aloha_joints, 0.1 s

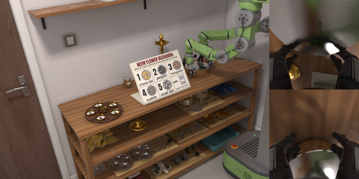R joints -26 40 25 17 148 109 -9, 562 57 34, -14 0 -99, -99 -1 14, 100, tips 18 -58 147, 18 58 146, -18 60 146, -18 -58 146. L joints 9 3 35 65 40 -117 31, 558 273 35, 14 1 -99, -99 -2 -14, 102, tips 18 58 147, 18 -60 146, -18 -58 147, -18 58 147. Torso joints 743. Base. Camera -937 1562 883, 79 -42 -45, -50 -86 -9
[0.163, 0.053, 0.609, 1.140, 0.698, -2.044, 0.543, 0.81, 0.018, 0.058, 0.147, 0.018, -0.060, 0.146, -0.018, -0.058, 0.147, -0.018, 0.058, 0.147, -0.459, 0.702, 0.430, 0.304, 2.591, 1.898, -0.166, 0.79, 0.018, -0.058, 0.147, 0.018, 0.058, 0.146, -0.018, 0.060, 0.146, -0.018, -0.058, 0.146, 0.743, 0.000, 0.000, 0.000]

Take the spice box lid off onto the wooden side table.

[0.153, 0.025, 0.617, 1.174, 0.695, -2.025, 0.535, 0.79, 0.018, 0.058, 0.147, 0.018, -0.058, 0.147, -0.018, -0.058, 0.147, -0.018, 0.058, 0.147, -0.464, 0.781, 0.352, 0.276, 2.610, 1.883, -0.157, 0.80, 0.018, -0.058, 0.147, 0.018, 0.058, 0.146, -0.018, 0.058, 0.146, -0.018, -0.058, 0.146, 0.743, 0.000, 0.000, 0.000]
